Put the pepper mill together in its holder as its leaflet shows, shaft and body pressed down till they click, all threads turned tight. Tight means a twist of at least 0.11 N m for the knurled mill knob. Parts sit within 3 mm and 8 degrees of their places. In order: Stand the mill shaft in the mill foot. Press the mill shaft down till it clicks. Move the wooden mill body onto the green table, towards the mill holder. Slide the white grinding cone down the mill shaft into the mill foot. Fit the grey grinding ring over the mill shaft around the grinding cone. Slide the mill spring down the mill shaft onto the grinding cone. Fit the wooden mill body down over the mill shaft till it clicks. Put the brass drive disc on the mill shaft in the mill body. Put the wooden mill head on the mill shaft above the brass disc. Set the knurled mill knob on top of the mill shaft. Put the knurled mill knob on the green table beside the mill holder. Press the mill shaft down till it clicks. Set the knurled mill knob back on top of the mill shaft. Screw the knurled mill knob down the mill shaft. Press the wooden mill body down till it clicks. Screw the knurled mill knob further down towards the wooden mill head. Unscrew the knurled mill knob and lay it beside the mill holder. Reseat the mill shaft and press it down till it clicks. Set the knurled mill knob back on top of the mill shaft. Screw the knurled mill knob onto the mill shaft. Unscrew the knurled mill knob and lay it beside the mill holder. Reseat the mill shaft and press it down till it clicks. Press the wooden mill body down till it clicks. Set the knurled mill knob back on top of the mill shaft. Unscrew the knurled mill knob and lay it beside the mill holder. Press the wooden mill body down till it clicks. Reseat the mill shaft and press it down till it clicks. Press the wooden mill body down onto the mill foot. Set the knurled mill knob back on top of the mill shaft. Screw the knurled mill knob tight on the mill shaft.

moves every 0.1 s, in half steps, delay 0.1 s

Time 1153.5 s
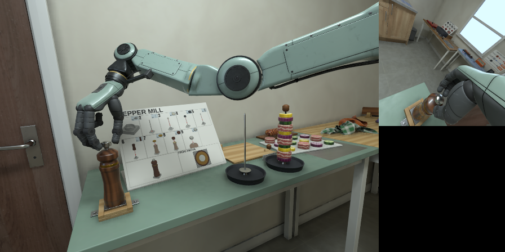C511 R440530372500600500439500420036t519528648i531583650m508583650r487548575e531495367

hold
hold
Rr500500501
R502502499
R503504500
R503504500
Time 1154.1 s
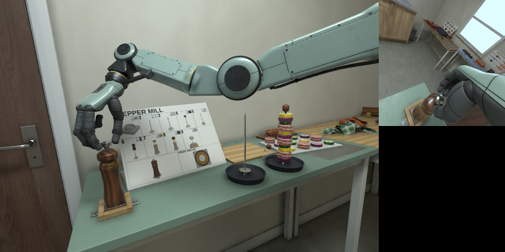C511 R440531372500600500439500420035t519529648i531583650m508584650r487548580e531496367

R500502500
hold
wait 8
Rt500502500i500497500m500497500
Rt500504500i500495500m500495500
hold
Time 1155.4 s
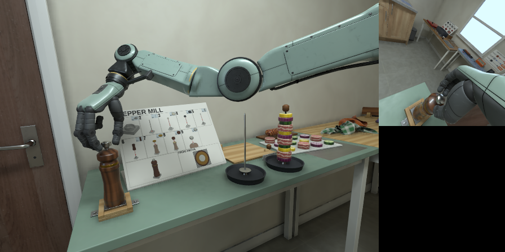C511 R441531372500600500439500420035t519530648i530583650m508583650r487548580e531496367

Rt500503500i500495500m500495500
Rt500503500i500495500m500495500
Ri500495500m500495500
Rt500503500i500495500m500495500
Rt500503500i500495500m500498500
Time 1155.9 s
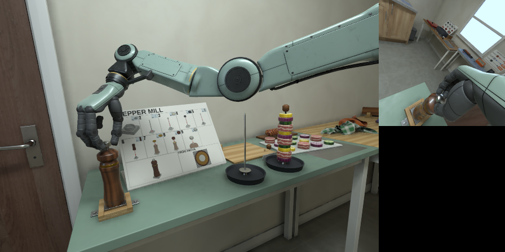C511 R441531372500600500439500420021t519535648i531574650m508575650r487548580e531496367

R500500500t500503501i500500499m500501500
Rt500499500i500499499m500499499r500500499
hold
Rt500499499r500500498
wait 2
Rt500501500
Rt500502500r500500499
Rr500501498
hold
Rm500498500
Rr500500499
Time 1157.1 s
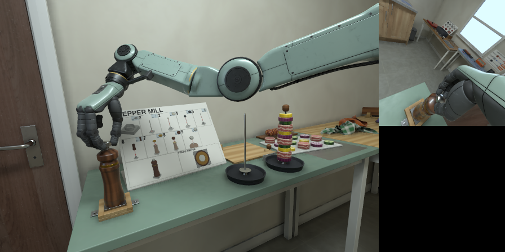C511 R440531371500600500439500420019t519535648i531573650m509573650r487549575e531496367

hold
hold
hold
R500502500
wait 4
Rt500503499i499498500m499498499r500500499
R501500502t501504499r500500498
R501498502i500497500m500497499r500501497
Ri500497499m500497499
R500498500r500501498
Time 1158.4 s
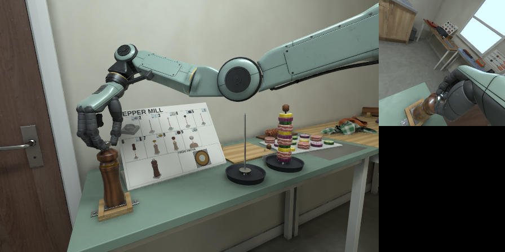C511 R440531371500600500439500420018t520536648i531572650m508573650r487550572e531496367

R500496500t500504499
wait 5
R501496502t500508498i499496499m500495498
R501494502t501513497i499493498m500493497r500500499
R501494502t501514497m500493497r500501498
R500496500i499492498m499492497r500501497
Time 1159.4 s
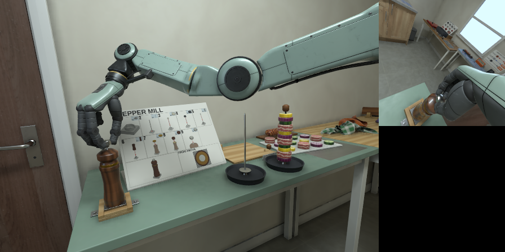C511 R440530372500600500439500420016t520537648i531572650m508572650r487550571e531496367

R500496500
Rt501513496
Rm500493497r500500499
hold
hold
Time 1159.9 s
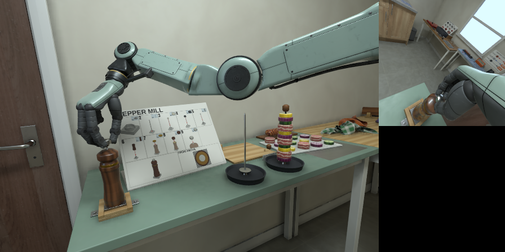C511 R440530372500600500439500421016t520537648i531571650m508571649r487551568e531495367

hold
hold
R502498499
R502496499
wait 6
R500500497
hold
